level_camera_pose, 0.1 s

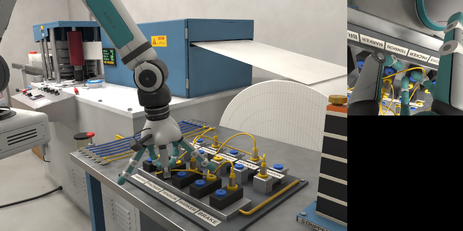R -28 331 692, 10 99 6, -8 -5 100, 27, tips 0 -22 132, 112 -37 130, 12 18 132, -13 17 132, -110 -36 132. Base. Camera 1189, -1 26 97, 100 3 0
R493583423510599506492495600027t500500500i500500500m500500500r500500500l500500500 B500500500

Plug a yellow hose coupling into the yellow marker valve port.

R493584423510599506492495600029t500499501i501500499m500501501r499501501l496499496
